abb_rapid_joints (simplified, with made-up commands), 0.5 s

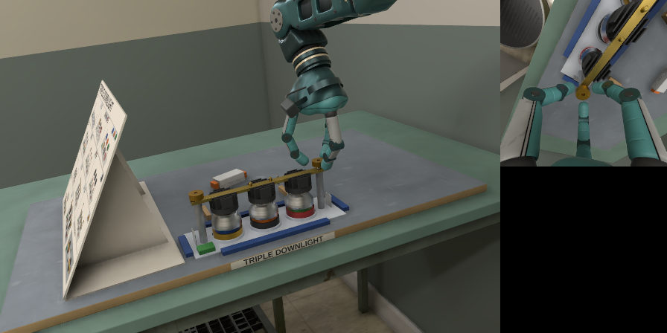R joints -19 49 29 3 -113 6, 532 161 941, 9 2 -100, 97 23 9, 33, tips 0 -25 152, 21 12 152, -21 12 152. Torso joints 827. Base. Camera -171 391 1219, 92 -14 -36, -19 -97 -11
MoveAbsJ [-19.0,49.1,29.3,3.5,-113.2,6.1], v10, fine, tool0;
g_MoveTo 32.8;
Set_thumb [0.0,-25.1,152.3];
Set_index [21.0,12.1,152.4];
Set_middle [-21.4,12.3,152.4];
Set_torso [827.0];
Set_base [0.0,0.0,0.0];

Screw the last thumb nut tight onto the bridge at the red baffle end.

MoveAbsJ [-26.2,43.5,39.6,-31.8,-106.5,-55.4], v300, fine, tool0;
g_MoveTo 33.0;
Set_thumb [0.0,-24.6,152.5];
Set_index [20.8,11.9,152.5];
Set_middle [-21.7,12.4,152.5];
